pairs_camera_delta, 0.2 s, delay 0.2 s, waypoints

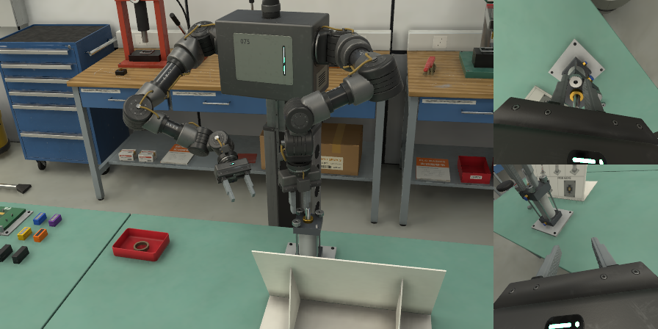R -14 97 1726, 34 80 -49, -93 22 -29, 58. L 152 124 1561, 6 88 47, 97 -17 20, 29. Camera 1018, -6 -88 -47

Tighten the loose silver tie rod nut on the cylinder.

R: position x=+1 y=+0 z=+0 rotation rx=+0.1 ry=-0.1 rz=+0.0 | L: position x=-1 y=+0 z=+0 rotation rx=-3.3 ry=-48.4 rz=-25.6
